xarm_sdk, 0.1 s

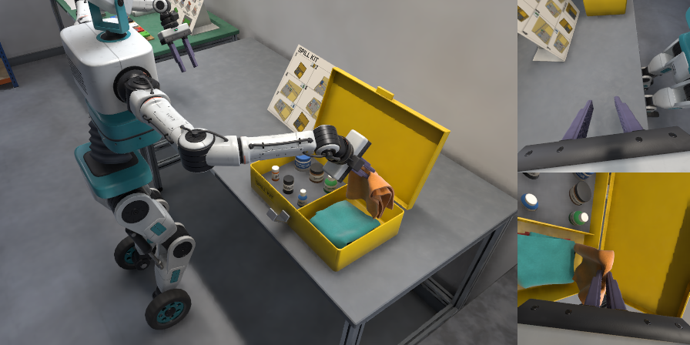R 501 -699 211, 70 0 -72, 72 1 70, 11. L 409 243 172, 10 -52 -85, -98 -18 0, 51. Base. Camera -256 -1285 994, 42 63 -65, 83 -56 -1
right.set_servo_cartesian([500.8, -699.0, 211.3, 135.8, 0.0, 90.4])
right.set_gripper_position(71)
left.set_servo_cartesian([408.8, 242.9, 172.1, -179.9, -32.0, -79.9])
left.set_gripper_position(339)
base.move(0.0, 0.0, 0.0)

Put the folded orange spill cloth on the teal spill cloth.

right.set_servo_cartesian([497.1, -696.8, 193.9, 133.3, -0.1, 90.4])
right.set_gripper_position(43)
left.set_servo_cartesian([408.8, 242.9, 172.2, -179.8, -32.0, -79.9])
base.move(0.1, 0.1, 0.0)
